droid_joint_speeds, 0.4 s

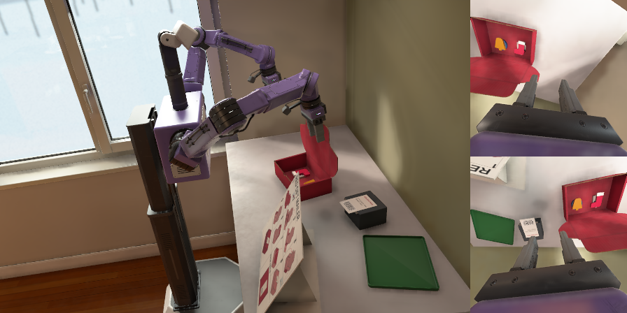R joints 141 35 50 91 -25 -94 55, 541 -189 1139, 13 3 -99, -24 97 0, 45. L joints 169 33 29 115 -18 -83 78, 440 209 1139, 13 3 -99, -24 97 0, 44. Torso joints 751. Base. Camera 280 -1484 1825, -3 87 -49, 99 -4 -13

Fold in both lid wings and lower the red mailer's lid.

[-0.01, 0.00, 0.00, 0.00, 0.00, 0.00, 0.00, 0.52, 0.00, 0.00, 0.00, -0.01, 0.00, 0.00, 0.00, 0.53, -0.090, 0.000, 0.000, 0.000]
